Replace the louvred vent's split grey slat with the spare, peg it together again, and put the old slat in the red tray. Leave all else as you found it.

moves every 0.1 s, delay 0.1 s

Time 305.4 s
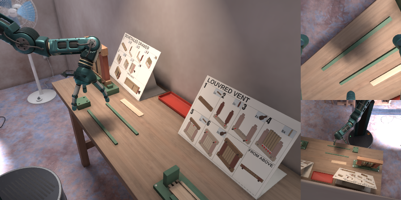C534 R426645475500600500557500582148t500416653i573542653m427542653e371580483

hold
R502504506504502498500t500506500i495497500m505497500
R505510517511505494500t500512500i490494500m510494500
R506514525517507491500i490494500m510494500
R506515531521509489500t500509500i491495500m509495500
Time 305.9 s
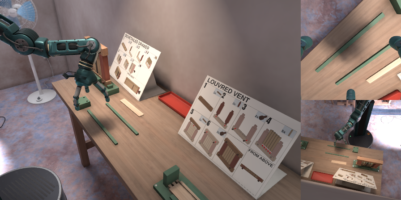C534 R428648480506599510561489579134t500424653i565538653m435538653e370581483

R505512534522510488500t500506500i491495500m509495500
R502508535523511489500t500505500i491495500m509495500
R498503535523511490500t500505500i491495500m509495500
R495498536523511490500t500507500i491495500m509495500
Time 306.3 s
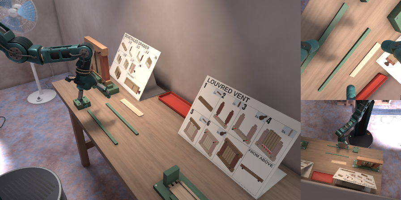C534 R430652494525589537567456560113t500433653i555532653m445532653e363588481

R492494537523511490500t500508500i491495500m510495500
R489491537523512491500t500508500i490494500m510494500
R487488537523512491500t500508500i490494500m510494500
R486486537523512492500t500508500i490494500m510494500
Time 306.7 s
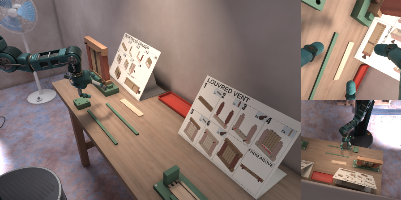C534 R427649510544570557567432531090t500442653i544526653m456525653e350598480

R484485536523512492500t500508500i490494500m510494500
R483483536523512492500t500508500i489494500m511494500
R482481535524512492500t500511500i489494500m511494500
R482480534524512493500t500512500i489493500m511493500
